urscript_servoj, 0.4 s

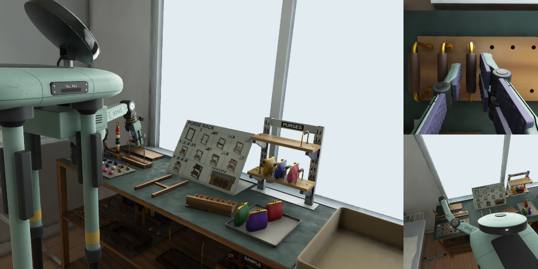R joints -49 92 80 46 90 79 16, 924 283 851, 33 -8 -94, -23 -97 0, 21. Torso joints 597. Base. Camera -593 -828 1354, 89 40 -23, 42 -90 6
servoj([-0.8556, 1.6054, 1.4028, 0.8087, 1.5663, 1.3797, 0.2829])
rq_move(210)
set_torso([0.597])
set_base([0.000, 0.000, 0.0000])

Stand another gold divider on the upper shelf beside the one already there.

servoj([-0.8591, 1.5994, 1.4053, 0.8153, 1.5690, 1.3736, 0.2804])
rq_move(255)
